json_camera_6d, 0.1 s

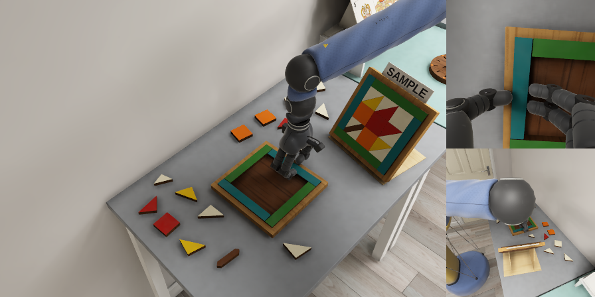R 214 55 1306, 6 67 74, -72 55 -43, 25, tips 0 -25 159, 15 23 160, -15 23 160. Base. Camera 1045, -6 -67 -74
{"arm": {"position": [0.214, 0.055, 1.306], "rotation": [0.696, 0.509, -0.507, -0.716, 0.546, -0.435], "gripper": 0.025, "thumb": [0.000, -0.025, 0.159], "index": [0.015, 0.023, 0.160], "middle": [-0.015, 0.023, 0.160]}, "base": [0.000, 0.000, 0.000]}

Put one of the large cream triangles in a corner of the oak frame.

{"arm": {"position": [0.214, 0.053, 1.304], "rotation": [0.696, 0.509, -0.507, -0.716, 0.546, -0.435], "gripper": 0.027, "thumb": [0.000, -0.026, 0.159], "index": [0.015, 0.024, 0.160], "middle": [-0.015, 0.024, 0.160]}, "base": [0.000, 0.000, 0.000]}
